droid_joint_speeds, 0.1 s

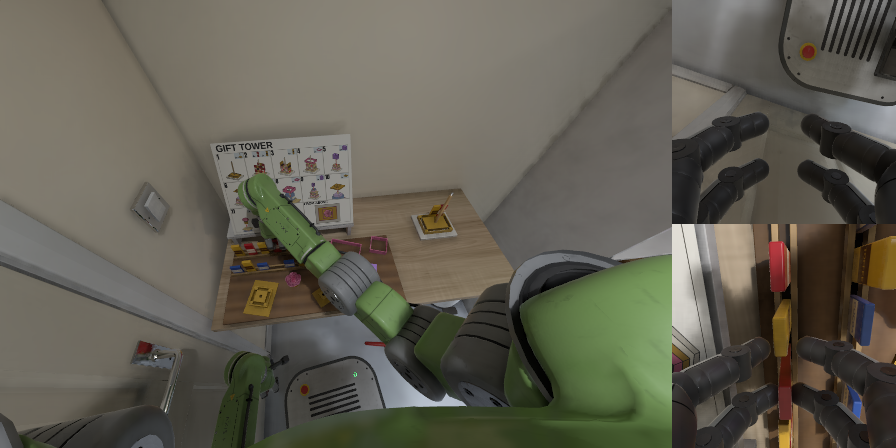R joints -31 16 56 32 134 125 -6, 548 72 944, 8 -1 -100, -99 12 -8, 16, tips 18 -16 147, 18 16 146, -18 11 147, -18 -10 147. L joints -4 -56 38 87 23 -82 39, 196 191 678, 0 0 -100, -98 -20 0, 21, tips 18 18 146, 18 -18 147, -18 -18 147, -18 18 147. Torso joints 751. Base. Head -14 53. Camera 104 -16 1590, 58 -14 -80, -24 -97 0

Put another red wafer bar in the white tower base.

[0.00, 0.05, 0.36, -0.15, -0.28, 0.44, -0.29, 0.87, 0.000, 0.000, 0.000, 0.000, 0.000, 0.000, 0.000, 0.000, 0.000, 0.000, 0.000, 0.000, 0.00, 0.00, 0.00, 0.00, 0.00, 0.00, 0.00, 0.84, 0.000, 0.000, 0.000, 0.000, 0.000, 0.000, 0.000, 0.000, 0.000, 0.000, 0.000, 0.000, 0.000, 0.000, 0.000, 0.00, 0.00, 0.00]
